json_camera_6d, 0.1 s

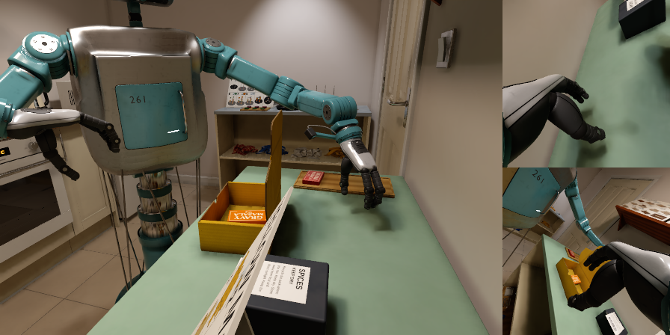R -302 -16 553, 39 73 55, 68 -64 36, 69, tips 15 5 124, 21 89 125, 4 89 125. L 256 70 706, 3 95 31, -38 -28 88, 70, tips 15 -4 124, 21 -89 126, 4 -90 126. Base. Camera 1162, -3 -95 -32
{"right": {"position": [-0.302, -0.016, 0.553], "rotation": [-0.618, -0.233, 0.751, 0.680, -0.638, 0.362], "gripper": 0.069, "thumb": [0.015, 0.005, 0.124], "index": [0.021, 0.089, 0.125], "middle": [0.004, 0.089, 0.125]}, "left": {"position": [0.256, 0.070, 0.706], "rotation": [-0.924, 0.147, -0.352, -0.381, -0.278, 0.882], "gripper": 0.070, "thumb": [0.015, -0.004, 0.124], "index": [0.021, -0.089, 0.126], "middle": [0.004, -0.090, 0.126]}, "base": [0.000, 0.000, 0.000]}

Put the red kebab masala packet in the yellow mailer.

{"right": {"position": [-0.303, -0.015, 0.553], "rotation": [-0.618, -0.233, 0.751, 0.680, -0.638, 0.361], "gripper": 0.070, "thumb": [0.015, 0.005, 0.124], "index": [0.021, 0.088, 0.125], "middle": [0.004, 0.089, 0.125]}, "left": {"position": [0.256, 0.071, 0.706], "rotation": [-0.924, 0.148, -0.352, -0.381, -0.279, 0.882], "gripper": 0.071, "thumb": [0.015, -0.004, 0.124], "index": [0.021, -0.090, 0.126], "middle": [0.004, -0.090, 0.126]}, "base": [0.006, -0.030, 0.077]}
